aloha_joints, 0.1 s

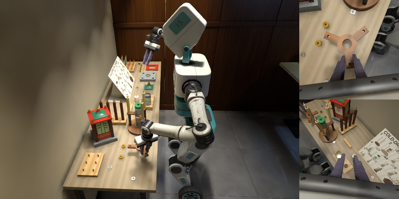R joints 124 86 -84 127 -64 89 3, 360 -279 367, 36 35 -87, 71 -71 0, 28. L joints 89 96 -108 125 -93 61 -32, 329 362 72, 13 -22 -97, -87 -50 -1, 25. Torso joints 338. Base. Camera 215 1249 1060, 7 -83 -56, -100 -6 -3
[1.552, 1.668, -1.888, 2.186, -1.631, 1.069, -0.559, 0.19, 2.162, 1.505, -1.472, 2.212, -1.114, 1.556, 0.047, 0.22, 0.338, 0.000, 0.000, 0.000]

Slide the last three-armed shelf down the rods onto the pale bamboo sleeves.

[1.617, 1.706, -1.761, 2.222, -1.528, 1.236, -0.562, 0.07, 2.162, 1.504, -1.472, 2.211, -1.114, 1.556, 0.047, 0.22, 0.338, 0.000, 0.000, 0.000]
